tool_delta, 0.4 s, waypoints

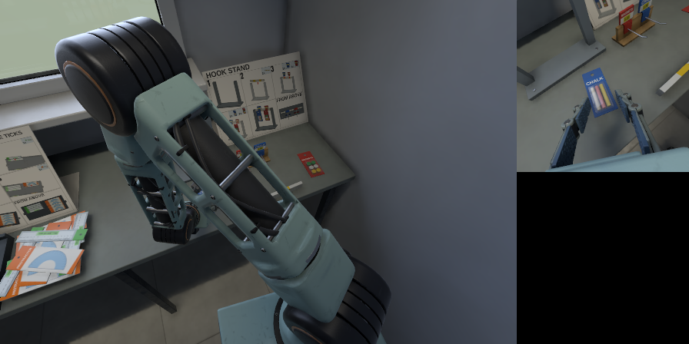R -176 683 427, 1 74 67, 100 0 -2, 55. Base. Camera 732, 0 77 64, 100 0 0

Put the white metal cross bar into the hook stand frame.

R544577461474469539487 B500500500
